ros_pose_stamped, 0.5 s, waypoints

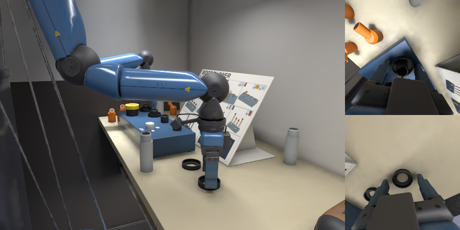R 484 -347 28, 0 0 -100, -32 -95 0, 78. L 415 243 84, 0 0 -100, 83 -56 0, 71. Base. Camera 238 -887 330, 25 94 -24, 97 -26 1
right_pose: {position: {x: 0.4838, y: -0.3469, z: 0.0284}, orientation: {x: 0.987, y: -0.160, z: 0.001, w: 0.001}}
right_gripper: {position: 0.0781}
left_pose: {position: {x: 0.4152, y: 0.2428, z: 0.0844}, orientation: {x: -0.884, y: -0.468, z: 0.002, w: 0.000}}
left_gripper: {position: 0.0705}
base: {forward: 0.0000, left: 0.0000, turn_left: 0.000}

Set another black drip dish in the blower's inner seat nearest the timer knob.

right_pose: {position: {x: 0.4846, y: -0.3470, z: 0.0155}, orientation: {x: 0.987, y: -0.160, z: 0.001, w: 0.001}}
right_gripper: {position: 0.0521}
left_pose: {position: {x: 0.4144, y: 0.2431, z: 0.0841}, orientation: {x: -0.884, y: -0.468, z: 0.001, w: 0.000}}
base: {forward: 0.0002, left: 0.0000, turn_left: 0.000}
